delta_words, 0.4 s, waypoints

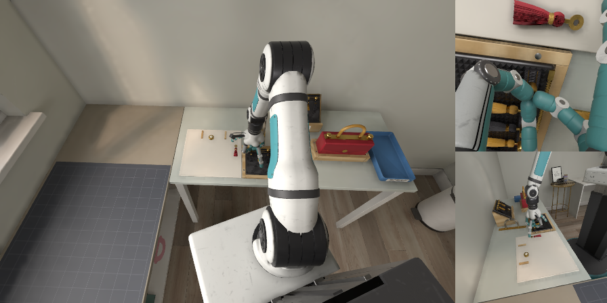R 119 888 606, 0 100 0, 75 0 67, 4, tips 0 -10 130, 101 -33 139, 7 7 131, -8 6 131, -101 -33 139. Camera 924, 0 83 56, 100 0 0

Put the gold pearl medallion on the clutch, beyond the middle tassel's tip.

R left 31 up 25 away 14 ccw 7 open 37t500483503i512496490m510517502r491517502l488496490
